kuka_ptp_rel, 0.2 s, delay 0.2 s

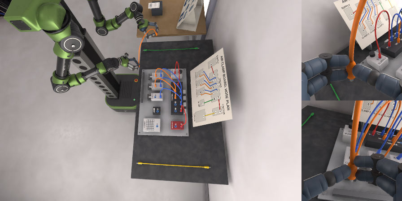R joints -30 -48 136 24 -31 66, 350 -111 1004, 91 -1 -42, 11 -95 27, 4, tips 0 -10 127, 12 11 131, -12 12 132. L joints 5 -15 134 60 -92 25, 487 84 1117, 84 -48 -27, -55 -75 -38, 4, tips 0 9 127, 12 -12 131, -12 -12 132. Torso joints 700. Base. Camera 591 -757 2014, -12 33 -94, 99 5 -11

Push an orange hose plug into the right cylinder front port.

R: PTP_REL {A1 -0.44, A2 -0.07, A3 0.05, A4 -0.67, A5 0.22, A6 0.76}
R: GRIP(0.0)
L: PTP_REL {A1 0.11, A2 -0.10, A3 0.10, A4 0.07, A5 -0.06, A6 -0.07}
L: GRIP(0.0)
SET_base({forward 3.8, left -54.1, turn_left -0.05})
